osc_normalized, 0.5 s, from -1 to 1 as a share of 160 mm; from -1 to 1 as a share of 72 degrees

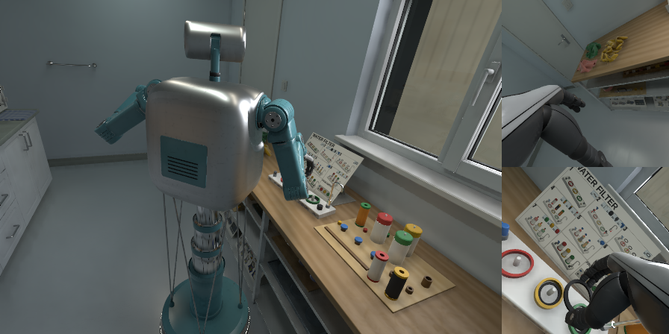R 431 -308 153, -1 -1 -100, 80 -59 -1, 53, tips 15 12 125, 23 81 126, 6 80 125. L 329 482 281, 0 0 -100, -100 0 0, 96, tips 15 12 123, 21 -106 124, 4 -106 125. Base. Camera -800 -471 741, 85 31 -43, 38 -92 8

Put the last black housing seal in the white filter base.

[0.465, 0.424, -0.307, 0.000, -0.002, 0.222, 0.20, 0.000, 0.000, 0.000, 0.000, 0.000, 0.000, 0.000, 0.000, 0.000, 0.000, 0.000, 0.000, 0.000, 0.000, 0.000, -1.00, 0.000, 0.000, 0.000, 0.000, 0.000, 0.000, 0.000, 0.000, 0.000, 0.000, 0.000, 0.000]
